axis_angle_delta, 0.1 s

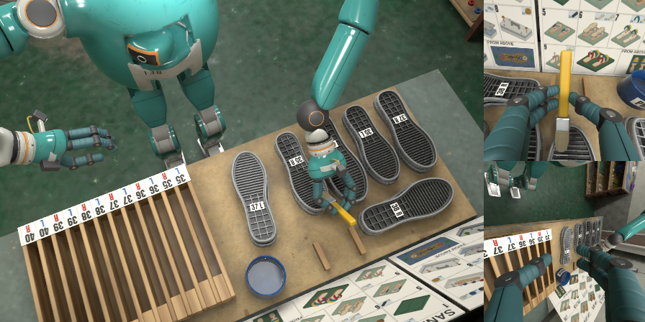R 397 -203 307, 1 71 -70, -1 70 71, 36, tips 0 -27 146, 12 26 147, -12 26 147. L 662 247 124, 79 0 -62, 1 -100 1, 10, tips 0 13 146, 12 -14 146, -12 -14 146. Base. Camera 842 -56 1118, -35 13 -93, 38 92 -2

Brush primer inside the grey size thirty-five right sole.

right position: 0.0 0.0 0.0; gripper: 3.6; thumb: 0.0 0.0 0.0; index: 0.0 0.0 0.0; middle: 0.0 0.0 0.0
left position: -1.3 -0.4 1.5; rotation: 0.43 -0.54 -0.72 0.2; gripper: 0.0; thumb: 0.0 -2.3 -1.2; index: 0.0 1.9 -0.9; middle: 0.0 1.8 -0.8
base: 0.0 0.0 0.0
